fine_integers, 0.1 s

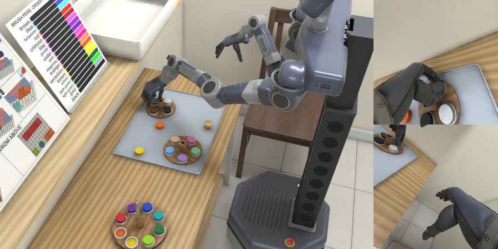R 402 -343 118, 0 0 -100, 100 0 0, 96, tips 15 -12 123, 21 106 124, 4 106 125, -13 107 122, -28 104 102. L 680 -25 34, 0 0 -100, -92 -38 0, 28, tips 14 -24 124, 24 -66 126, 6 -68 125, -10 -43 56, -22 -42 51. Base. Camera 63 1384 1357, 22 -68 -70, -95 -31 0
40205,-34264,11767,-22185,-22205,-27,9600,1496,-1204,12307,2110,10565,12424,396,10633,12533,-1254,10668,12163,-2815,10436,10223,67971,-2534,3436,26089,-17443,28,2754,1419,-2438,12401,2396,-6603,12561,588,-6782,12525,-996,-4318,5582,-2175,-4152,5104,0,0,0

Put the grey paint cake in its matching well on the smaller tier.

40208,-34249,11770,-22183,-22203,-31,9600,1492,-1200,12307,2112,10562,12425,393,10631,12533,-1256,10666,12164,-2816,10434,10224,67998,-2590,3301,26093,-17443,30,2770,1419,-2338,12401,2395,-6703,12561,588,-6882,12525,-1007,-4345,5560,-2138,-4152,5107,-1,-3,-1
